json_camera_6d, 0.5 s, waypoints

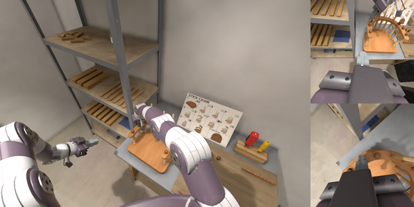R -121 122 983, -19 39 90, 89 -31 33, 0. L -339 217 789, 53 -2 85, 75 48 -46, 0. Base. Camera 1774, 0 -73 -69
{"right": {"position": [-0.121, 0.122, 0.983], "rotation": [-0.406, -0.866, 0.291, 0.893, -0.309, 0.327], "gripper": 0.000}, "left": {"position": [-0.339, 0.217, 0.789], "rotation": [0.396, -0.880, -0.262, 0.753, 0.475, -0.456], "gripper": 0.000}, "base": [0.000, 0.000, 0.000]}

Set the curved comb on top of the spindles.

{"right": {"position": [-0.056, 0.156, 0.934], "rotation": [-0.554, -0.779, 0.294, 0.819, -0.448, 0.358], "gripper": 0.046}, "left": {"position": [-0.339, 0.218, 0.789], "rotation": [0.396, -0.880, -0.262, 0.753, 0.475, -0.456], "gripper": 0.000}, "base": [0.000, 0.000, 0.000]}
